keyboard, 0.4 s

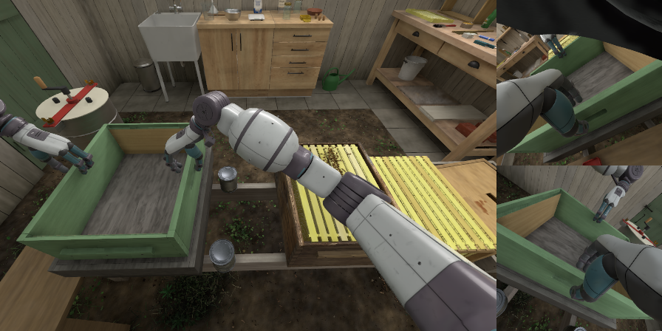R -214 525 453, 0 100 0, -100 0 -2, 48, tips 21 24 153, 29 92 155, 6 92 154. L -610 522 444, 0 100 0, -100 0 -3, 49, tips 22 -23 153, 30 -92 155, 6 -92 154. Base. Head 0 49. Camera 1420, 0 75 66, 100 0 0

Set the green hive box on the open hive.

R> f40 x14 thumb 0 5 0 index 0 -7 0 middle 0 -7 0 L> f41 x14 thumb 0 -4 0 index 0 8 0 middle 0 7 0
